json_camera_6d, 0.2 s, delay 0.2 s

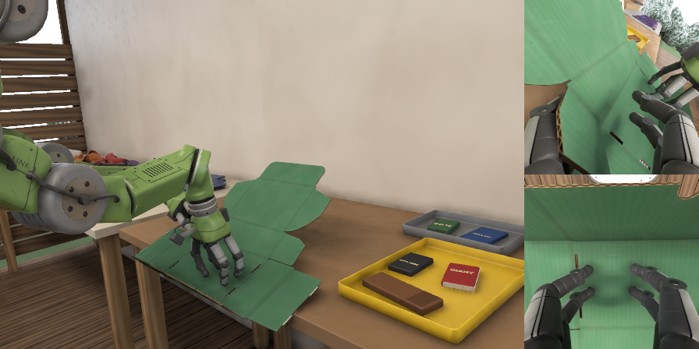R -93 217 918, 20 93 30, -68 -9 73, 51, tips 18 -33 147, 18 34 147, -18 33 146, -18 -34 146. L -134 145 1087, 75 54 -39, -36 -16 -92, 63, tips 18 36 147, 18 -43 147, -18 -36 147, -18 36 146. Base. Camera 406, -7 -98 -20
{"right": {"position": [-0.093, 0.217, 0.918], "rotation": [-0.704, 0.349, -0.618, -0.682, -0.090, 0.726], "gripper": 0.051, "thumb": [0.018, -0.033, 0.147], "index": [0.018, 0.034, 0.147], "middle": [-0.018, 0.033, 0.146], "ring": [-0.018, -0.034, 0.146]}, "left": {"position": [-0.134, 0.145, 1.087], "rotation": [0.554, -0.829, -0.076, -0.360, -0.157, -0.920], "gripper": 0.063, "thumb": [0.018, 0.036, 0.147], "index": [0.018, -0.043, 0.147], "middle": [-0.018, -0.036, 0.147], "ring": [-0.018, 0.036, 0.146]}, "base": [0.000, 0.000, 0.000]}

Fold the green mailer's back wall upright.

{"right": {"position": [-0.090, 0.232, 0.921], "rotation": [-0.723, 0.211, -0.658, -0.685, -0.094, 0.722], "gripper": 0.051, "thumb": [0.018, -0.033, 0.147], "index": [0.018, 0.034, 0.147], "middle": [-0.018, 0.035, 0.148], "ring": [-0.018, -0.033, 0.148]}, "left": {"position": [-0.142, 0.161, 1.083], "rotation": [0.435, -0.836, -0.335, -0.507, 0.081, -0.858], "gripper": 0.046, "thumb": [0.018, 0.037, 0.147], "index": [0.018, -0.025, 0.145], "middle": [-0.018, -0.036, 0.147], "ring": [-0.018, 0.036, 0.147]}, "base": [0.000, 0.000, 0.000]}
